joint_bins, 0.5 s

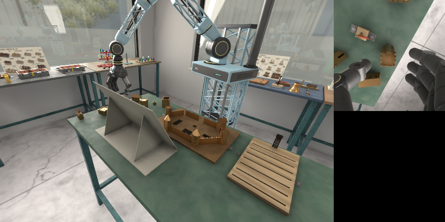R joints 23 43 6 101 -9 35 42, 709 -218 108, 2 -3 -100, 61 -79 3, 74, tips 0 -49 176, 30 47 178, 0 48 178, -30 48 178. Torso joints 608. Base. Camera 948 794 483, -46 -75 -47, -86 51 3

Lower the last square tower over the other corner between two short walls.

126 140 125 128 127 116 129 82 128 139 128 128 117 128 128 117 128 128 117 128 128 128 128 128
